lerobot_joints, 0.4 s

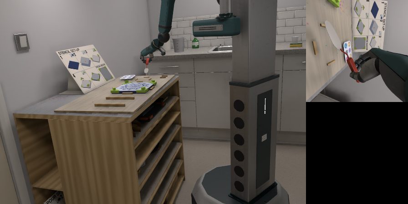R joints -13 58 108 -41 -55, 655 114 978, 56 -38 -74, 59 80 3, 13, tips 16 33 124, 23 61 125, 6 60 125. Torso joints 842. Base. Camera -869 1216 1227, 77 -57 -28, -61 -79 -9
{"j1.pos": -12.6, "j2.pos": 58.1, "j3.pos": 107.6, "j4.pos": -41.0, "j5.pos": -55.0, "grip.pos": 13, "thumb_x.pos": 16.0, "thumb_y.pos": 33.1, "thumb_z.pos": 124.1, "index_x.pos": 23.2, "index_y.pos": 61.4, "index_z.pos": 124.9, "middle_x.pos": 6.2, "middle_y.pos": 59.8, "middle_z.pos": 125.4, "t1.pos": 841.6, "forward.pos": 0.0, "left.pos": 0.0, "turn_left.pos": 0.0}

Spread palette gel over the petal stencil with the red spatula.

{"j1.pos": -15.3, "j2.pos": 65.8, "j3.pos": 90.8, "j4.pos": -43.1, "j5.pos": -68.0, "grip.pos": 0, "thumb_x.pos": 17.4, "thumb_y.pos": 51.6, "thumb_z.pos": 117.7, "index_x.pos": 22.0, "index_y.pos": 53.2, "index_z.pos": 122.1, "middle_x.pos": 5.6, "middle_y.pos": 49.0, "middle_z.pos": 120.5, "t1.pos": 841.6, "forward.pos": -0.1, "left.pos": 0.0, "turn_left.pos": 0.0}
